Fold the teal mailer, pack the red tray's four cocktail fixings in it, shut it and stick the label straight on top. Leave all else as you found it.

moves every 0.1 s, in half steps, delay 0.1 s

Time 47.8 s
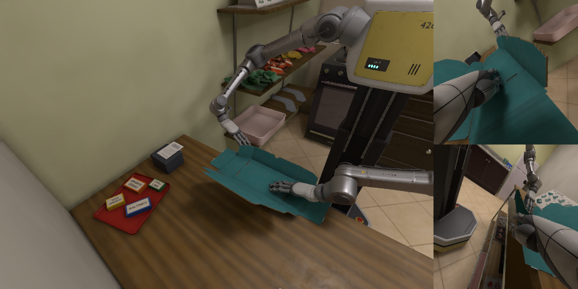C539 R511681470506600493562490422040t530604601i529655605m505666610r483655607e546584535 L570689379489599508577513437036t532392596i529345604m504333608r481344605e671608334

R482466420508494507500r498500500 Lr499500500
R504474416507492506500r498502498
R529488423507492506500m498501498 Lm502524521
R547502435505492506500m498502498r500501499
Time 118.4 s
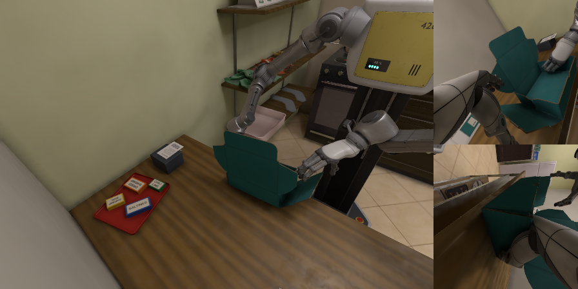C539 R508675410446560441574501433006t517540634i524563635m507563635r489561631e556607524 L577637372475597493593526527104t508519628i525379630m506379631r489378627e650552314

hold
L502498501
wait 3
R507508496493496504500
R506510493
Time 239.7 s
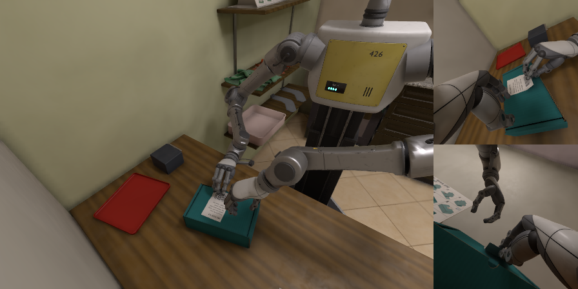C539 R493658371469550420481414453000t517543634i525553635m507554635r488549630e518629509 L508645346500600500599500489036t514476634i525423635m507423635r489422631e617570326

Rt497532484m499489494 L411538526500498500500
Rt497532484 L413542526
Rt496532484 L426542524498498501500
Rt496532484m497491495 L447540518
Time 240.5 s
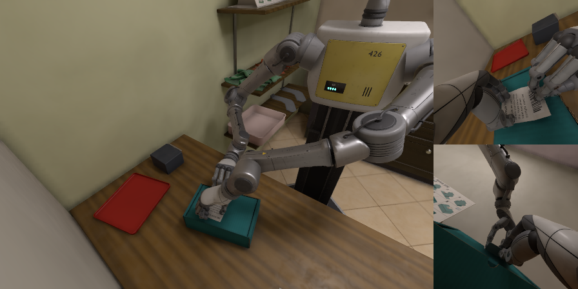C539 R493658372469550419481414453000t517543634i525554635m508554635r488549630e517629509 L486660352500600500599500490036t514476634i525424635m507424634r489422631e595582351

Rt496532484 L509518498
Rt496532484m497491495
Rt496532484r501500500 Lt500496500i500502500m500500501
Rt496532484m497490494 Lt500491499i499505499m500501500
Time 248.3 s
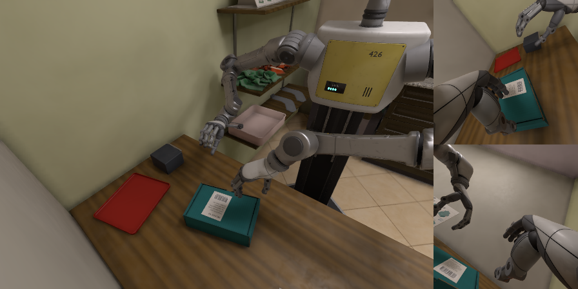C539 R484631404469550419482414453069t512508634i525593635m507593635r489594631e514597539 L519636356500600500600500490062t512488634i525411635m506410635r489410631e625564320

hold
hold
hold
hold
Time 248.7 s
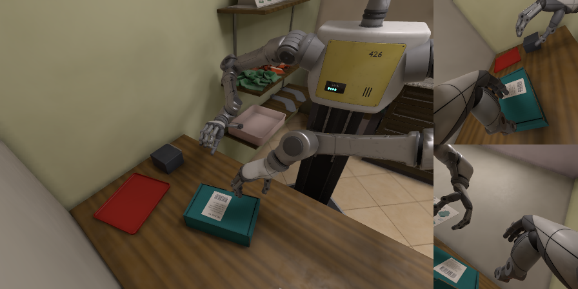C539 R485630404469550419482414453069t512508634i525593635m507593635r489594631e514597539 L519636356500600500600500490062t512488634i525411635m506410635r489410631e625564320

hold
hold
hold
hold
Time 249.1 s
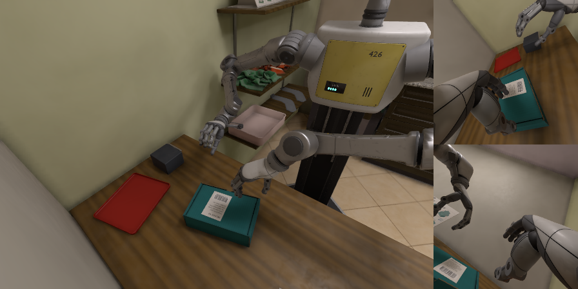C539 R485630404469550419482414453069t512508634i525593635m507593635r489594631e514597539 L519636356500600500600500490062t512488634i525411635m506410635r489410631e625564320

done
